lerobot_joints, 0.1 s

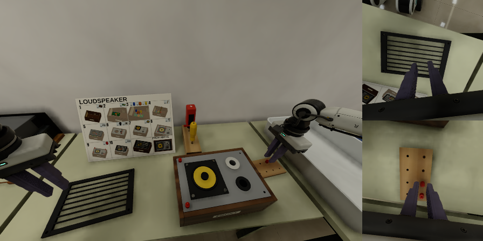R joints 89 84 -100 102 -92 79 -68, 386 -474 831, 0 0 -100, 100 -7 0, 18. L joints 114 70 -106 124 -79 91 -108, 360 299 950, 0 0 -100, -33 95 0, 24. Torso joints 328. Base. Camera 154 -16 1308, 76 -15 -63, -19 -98 0
{"right_j1.pos": 88.7, "right_j2.pos": 84.0, "right_j3.pos": -100.0, "right_j4.pos": 102.0, "right_j5.pos": -92.3, "right_j6.pos": 79.1, "right_j7.pos": -68.0, "right_grip.pos": 14, "left_j1.pos": 114.1, "left_j2.pos": 70.2, "left_j3.pos": -105.7, "left_j4.pos": 124.3, "left_j5.pos": -79.4, "left_j6.pos": 91.4, "left_j7.pos": -107.9, "left_grip.pos": 19, "t1.pos": 328.2, "forward.pos": 0.0, "left.pos": 0.0, "turn_left.pos": 0.0}

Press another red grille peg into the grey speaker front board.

{"right_j1.pos": 87.3, "right_j2.pos": 83.7, "right_j3.pos": -100.7, "right_j4.pos": 101.6, "right_j5.pos": -92.9, "right_j6.pos": 77.0, "right_j7.pos": -67.9, "right_grip.pos": 14, "left_j1.pos": 114.1, "left_j2.pos": 70.3, "left_j3.pos": -105.7, "left_j4.pos": 124.3, "left_j5.pos": -79.4, "left_j6.pos": 91.4, "left_j7.pos": -107.9, "left_grip.pos": 19, "t1.pos": 328.2, "forward.pos": 0.1, "left.pos": 0.0, "turn_left.pos": 0.0}
